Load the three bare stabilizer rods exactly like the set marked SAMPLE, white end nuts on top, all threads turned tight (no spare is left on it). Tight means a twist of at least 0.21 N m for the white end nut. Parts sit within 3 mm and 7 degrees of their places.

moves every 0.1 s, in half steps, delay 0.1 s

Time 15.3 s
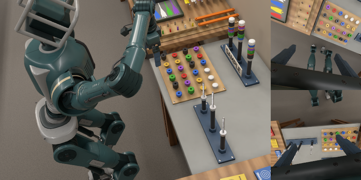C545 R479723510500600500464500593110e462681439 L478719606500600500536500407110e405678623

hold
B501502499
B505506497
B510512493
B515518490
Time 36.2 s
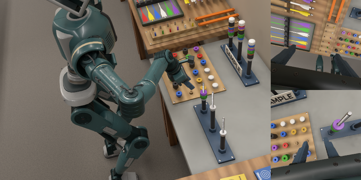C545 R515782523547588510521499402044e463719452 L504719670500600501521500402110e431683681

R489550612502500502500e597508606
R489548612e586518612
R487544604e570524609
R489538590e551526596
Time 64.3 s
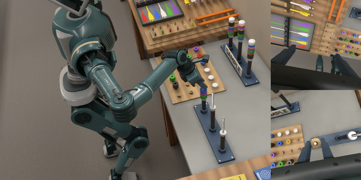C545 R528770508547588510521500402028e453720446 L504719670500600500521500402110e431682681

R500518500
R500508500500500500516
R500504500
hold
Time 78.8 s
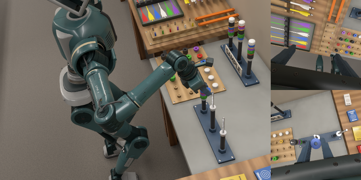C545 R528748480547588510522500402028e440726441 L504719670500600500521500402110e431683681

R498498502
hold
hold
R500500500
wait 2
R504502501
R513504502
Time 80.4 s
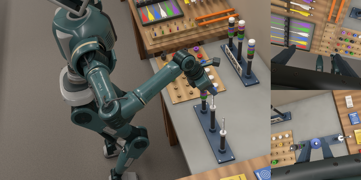C545 R534751481547588510521500402028e444723442 L504719670500600500521500402110e431683681

R500534500
R500554500
R500570500
R500576500
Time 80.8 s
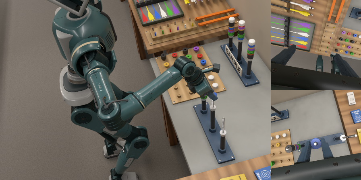C545 R534760481547588510521500402028e443724442 L504719670500600500521500402110e431683681

R500566500
R500548500
R500526500
R500512500500500500516
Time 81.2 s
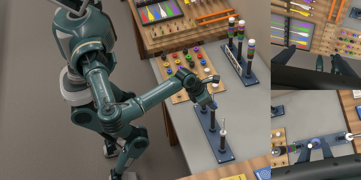C545 R534772481547588510522500402028e441726441 L504719670500600500521500402110e431683681

hold
hold
hold
hold
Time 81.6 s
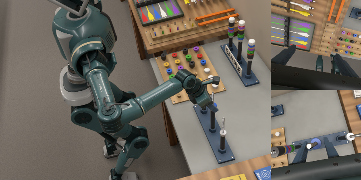C545 R534773481547588510522500402044e441726441 L504719670500600500521500402110e431683681

hold
R489492498
R475484497
R455474498
R443474509
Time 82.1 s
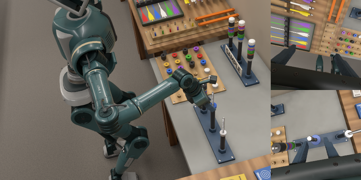C545 R530771481547588510521500402044e439727441 L504719670500600500521500402110e431683681

R446492537
R455514565
R462532591500500502500
R465542606
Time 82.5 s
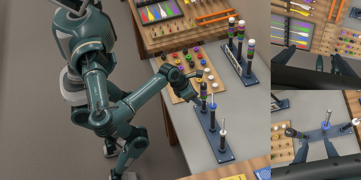C545 R519770491547588510521499402044e433729440 L504719670500600500521500402110e431683681

R464546613
R464544611
R464544611502500502500e593476539
R464544611e605472551
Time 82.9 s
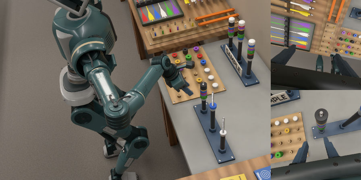C545 R512780515547588510521499402044e447725443 L504719670500600501521500402110e431683681

R464544611e615476570
R464546611
R464544611
R466542610
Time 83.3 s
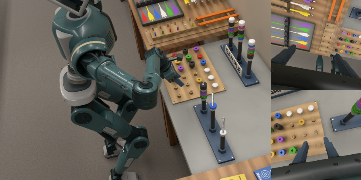C545 R504790539547588510521499402044e472721459 L504719670500600501521500402110e431682681

R466540600502500502500e581524615
R470534587e560522603
R479524561
R489516539
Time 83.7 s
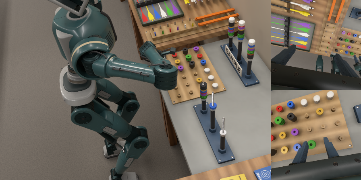C545 R498798559547588510521500402044e490726483 L504719670500600500521500402110e431682681

R495506517
hold
hold
R500500500
R500502500
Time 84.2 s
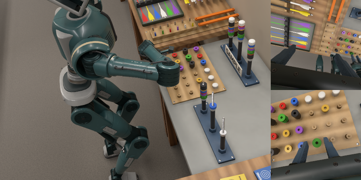C545 R497799563547588510521500402044e493728489 L504719670500600500521500402110e431683681

R500512500
R500524500
R500536500
R502544500
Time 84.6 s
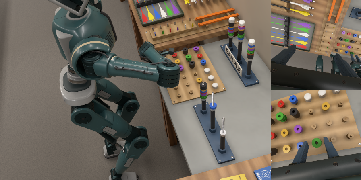C545 R497803563547588510521500402044e493730489 L504719670500600500521500402110e431683681

R500536500
R500520500e501508504
R500508500e501498508
hold
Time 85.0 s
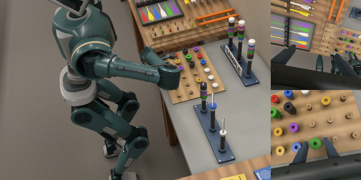C545 R497809563547588510521500402044e493734490 L504719670500600500521500402110e431682681

hold
R500500500500500500482
hold
hold
hold
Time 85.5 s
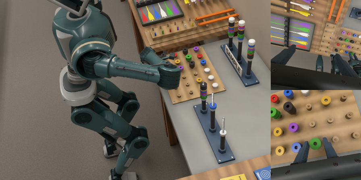C545 R497809563547588510521500402035e493734491 L504719670500600500521500402110e431683681

hold
hold
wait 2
R500484500
R502468498
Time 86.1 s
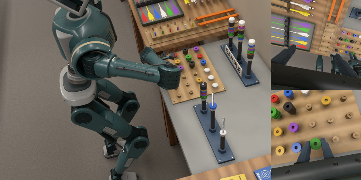C545 R497809563547588510521500402029e493734491 L504719670500600500521500402110e431683681

R506450487
R513440471
R526432444
R539432417e440448397
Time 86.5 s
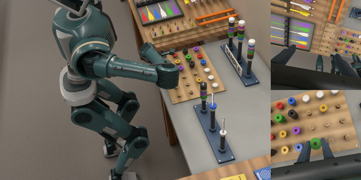C545 R498799560547588510521500402029e491728485 L504719670500600500521500402110e431683681

R545430404e420456387
R545428402e409470393
R546426400498500498500e402480403
R546428400
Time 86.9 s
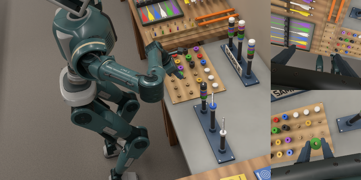C545 R507784540546588511521501402029e475719462 L504719670500600500521500402110e431683681

R546428402
R546428402
R548426399
R546428400
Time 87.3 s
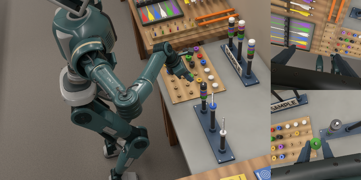C545 R517768519547588510521500402029e455720447 L504719670500600500521500402110e431683681

R546428400
R546432400
R545448404
R542468409
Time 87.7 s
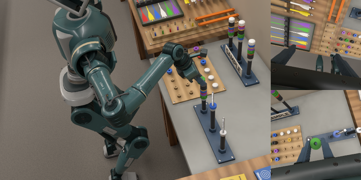C545 R525754500546588511521501402029e446722443 L504719670500600500521500402110e431683681

R532488433
R520500457
R511502482
hold
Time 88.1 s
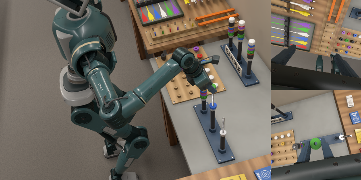C545 R533749482546588511522501402029e445723443 L504719670500600500521500402110e431683681

R500500500
hold
hold
R500506500
R500510500
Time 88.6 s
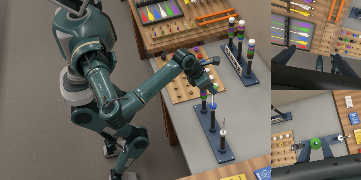C545 R534749481546588510521500402029e445723443 L504719670500600500521500402110e431683681

R500514500
R500518500
R500532500
R500546500
